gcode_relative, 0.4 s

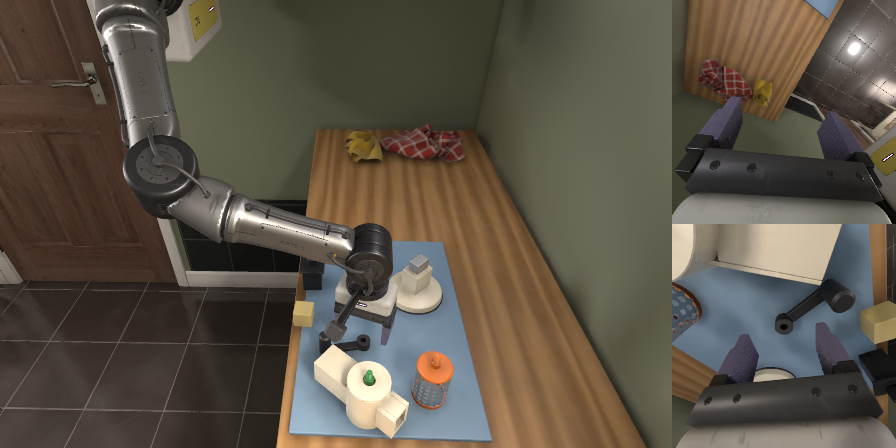R 454 -576 69, 0 0 -100, -94 34 0, 72. L 495 1 560, -2 -15 -99, -96 -28 7, 94. Camera 412 -1063 679, -1 79 -61, 100 2 0

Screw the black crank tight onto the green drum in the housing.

T1 G91 G1 X0.2 Y0.0 Z-29.6 A0.0 B0.0 C0.0 S45.8
